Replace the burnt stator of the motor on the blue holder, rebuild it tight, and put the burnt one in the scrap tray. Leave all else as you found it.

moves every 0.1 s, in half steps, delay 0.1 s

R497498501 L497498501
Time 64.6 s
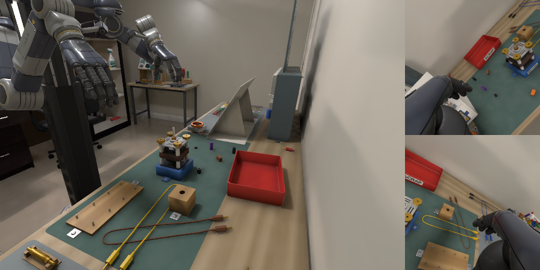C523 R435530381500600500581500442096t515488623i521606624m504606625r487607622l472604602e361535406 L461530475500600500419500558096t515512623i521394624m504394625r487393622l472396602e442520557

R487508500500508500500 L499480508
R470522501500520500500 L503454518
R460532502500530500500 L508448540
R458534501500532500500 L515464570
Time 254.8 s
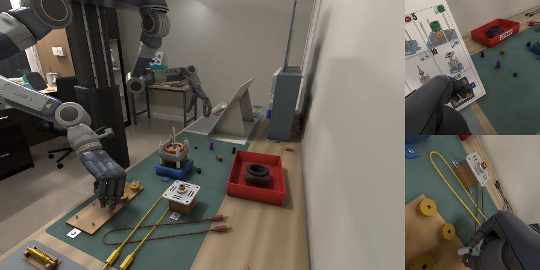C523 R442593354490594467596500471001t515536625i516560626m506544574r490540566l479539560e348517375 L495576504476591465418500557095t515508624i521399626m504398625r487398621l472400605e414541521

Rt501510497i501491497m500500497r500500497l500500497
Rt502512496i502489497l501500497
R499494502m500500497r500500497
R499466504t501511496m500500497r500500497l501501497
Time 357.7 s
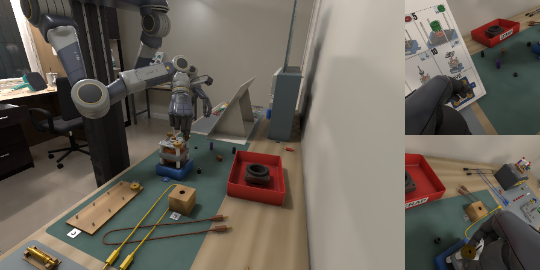C523 R488568410500600500514500401008t512530624i515563626m507544563r490541557l478541551e422535395 L495576505476590465418500557095t515508624i521399626m504398625r487398621l472400605e414541521

Rt500498500i500501500m500500502
Rt500497500i500502500
R503492505501498498500t501496500i500503500e495516523
R501482504t501494500i500506499m500500502r500499502l501500502e481538565
R496478501500500500500t502495500m500500505r500500504l500500503e476540581
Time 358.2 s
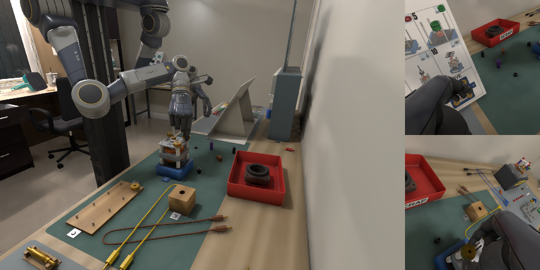C523 R489567411500600500514500401013t512527624i515567626m507544565r490541557l478540552e422536397 L495576505476590465418500557095t515508624i521399626m504398625r487398621l472400605e414541521

R493480496i500503500m500500506r500499503e482528570
R497478497t502499500m500500506r500500506l500501504e491516554
R499470497t501500500l500500503e499510556
R499458497e503506568
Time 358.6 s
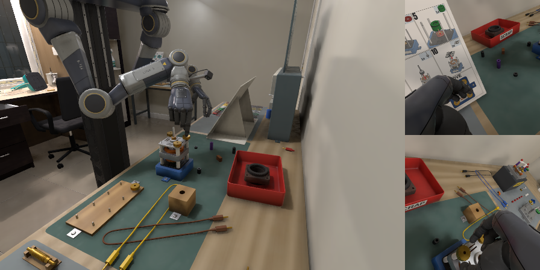C523 R488563411500600500514500401020t514522624i515572625m507544572r491540561l478540556e418543411 L495576505476590465418500557095t515508624i521399626m504398625r487398621l472400605e414541521

R496454499m500500501r500500502l500500501e506502571
R471464480498492499500l501500501e480510548
R439482449498482499500l501499502e442524511
R418496427500476500500l500500501
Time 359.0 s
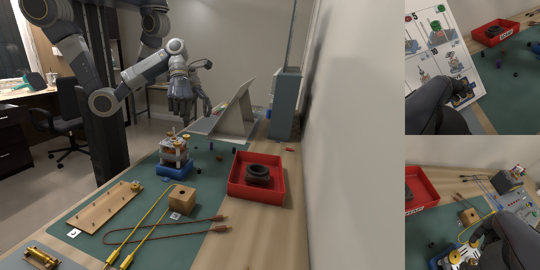C523 R486554409500600500517500401020t515522624i515571626m507543574r491540565l478540558e416544424 L495576505476590465418500557095t515508624i521399626m504398625r487398621l472400605e414541521

R413504424500474500500l500500501
R418518429500474500500
R424536436498476499500
R434556443498476499500
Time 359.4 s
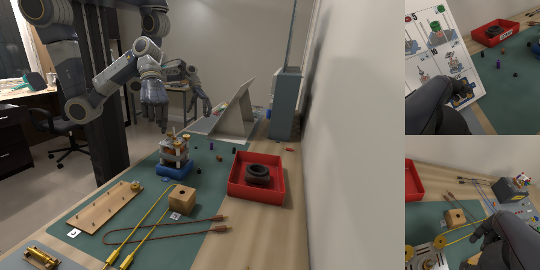C523 R469555393500600500535500406020t515522624i515571626m507543574r491540566l479539560e397550422 L495576504476591465418500557095t515508624i521399626m504398625r487398621l472400605e414541521

R444574452500474500500
R452588459500472500500
R457594465499474497500
R467594472499478497500
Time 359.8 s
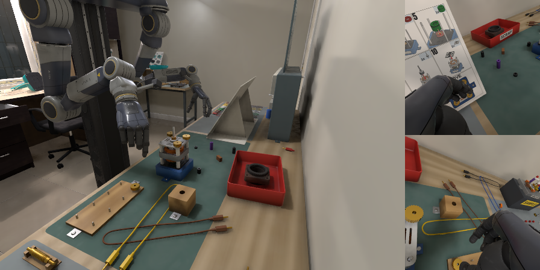C523 R457571382499600500553500415020t515522624i515571626m507543574r491540566l479539560e374549427 L495576505476590465418500557095t515508624i521399626m504398625r487398621l472400605e414541521

R475592479500484500500
R487580489500492500500
R494564498
R499538502
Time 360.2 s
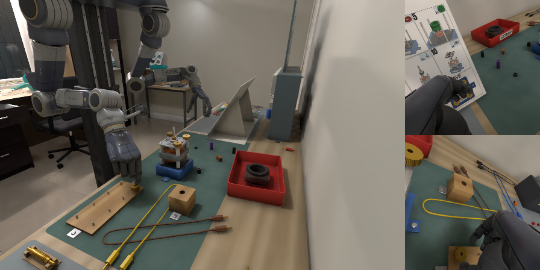C523 R451592377500600500563500422020t515522624i515571626m507543574r491540566l479539560e364547432 L495576505476591465418500557095t515508624i521399626m504398625r487398621l472400605e414541521

R499516502
hold
hold
hold
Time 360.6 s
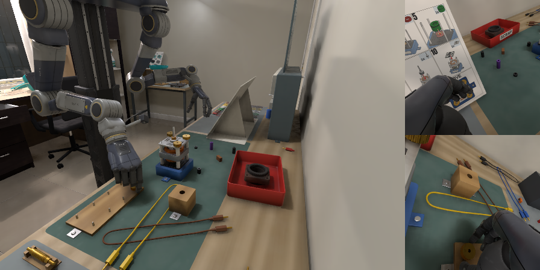C523 R451595377500600500563500422020t515522624i515571626m507543574r491540566l479539560e364547432 L495576505476591465418500557095t515508624i521399626m504398625r487398621l472400605e414541521

hold
R500498500
R502498501
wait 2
R497500501t500501500i499498500
R497502501t501505500i500495500
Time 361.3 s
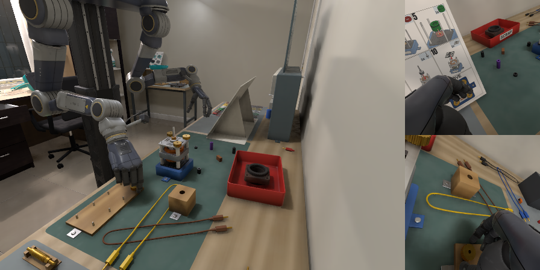C523 R452595377500600500563500422020t515522624i515571626m507543574r491540566l479539560e364547431 L495576505476591465418500557095t515508624i521399626m504398625r487398621l472400605e414541521

Rt500504500i500494500
Rt500504500i500494500
Rt500504500i500494500
Ri501494500
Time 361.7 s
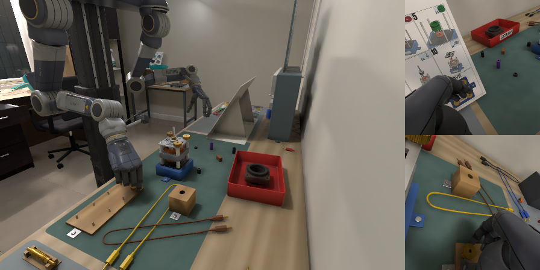C523 R452595377500600500563500422012t515527624i515565626m507543574r491540566l479539560e364547431 L495576505476591465418500557095t515508624i521399626m504398625r487398621l472400605e414541521

Rt500504500i500499499
Rt500503499i501494498
Rt501508498i502489497m500500498r499500498l500500498
R497494501t501513496i502483495m500500497r500500497
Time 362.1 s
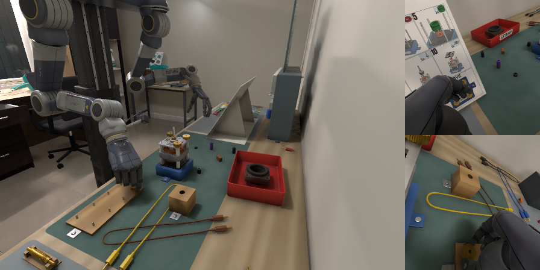C523 R452595377500600500563500422010t515529624i515564626m507544574r491540566l479539560e364547431 L495576504476591465418500557095t515508624i521399626m504398625r487398621l472400605e414541521

R497466501t501513496i502484495m500500497r500500497l501500497
R499436504t501513496i502484495m500500497r500500497
R505418510500494500500m500500497r500500497l501501498
R513414519500486500500t501514496m500500497r500500497l500500498
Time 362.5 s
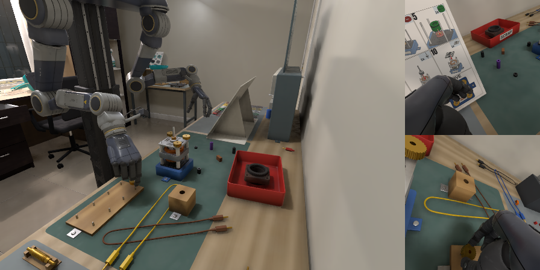C523 R451588377500600500563500422009t515529624i515562625m507544570r490540562l479539557e364547431 L495576504476591465418500557095t515508624i521399626m504398625r487398621l472400605e414541521

R521418532500476500500m500500497r500500497l500500498
R527426540500468500500
R528436543500464500500m500500497r500501497l500501498
R530444545502462501500
